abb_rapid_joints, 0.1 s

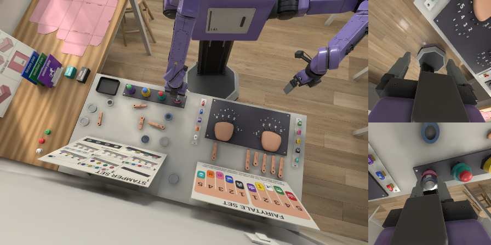R joints 156 -17 -4 125 -160 41 161, 412 -230 59, 0 0 -100, -24 -97 0, 38. L joints 155 72 36 124 74 108 -147, 400 309 165, 0 0 -100, 41 -91 0, 94. Torso joints 649. Base. Camera 826 -157 984, -29 -3 -96, -3 100 -3
T_ROB_R: MoveAbsJ [156.1,-17.3,-3.7,124.9,-159.9,41.0,161.1], vmax, fine, tool0;
T_ROB_R: g_MoveTo 37.8;
T_ROB_L: MoveAbsJ [154.7,72.4,36.5,124.2,74.0,108.2,-147.4], vmax, fine, tool0;
T_ROB_L: g_MoveTo 94.0;
Set_torso [649.5];
Set_base [0.0,0.0,0.0];

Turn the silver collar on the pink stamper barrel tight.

T_ROB_R: MoveAbsJ [155.9,-18.1,-4.0,124.8,-158.6,41.4,172.0], vmax, fine, tool0;
T_ROB_R: g_MoveTo 52.8;
T_ROB_L: MoveAbsJ [154.7,72.4,36.5,124.1,74.0,108.2,-147.5], vmax, fine, tool0;
Set_base [-0.1,0.0,0.0];
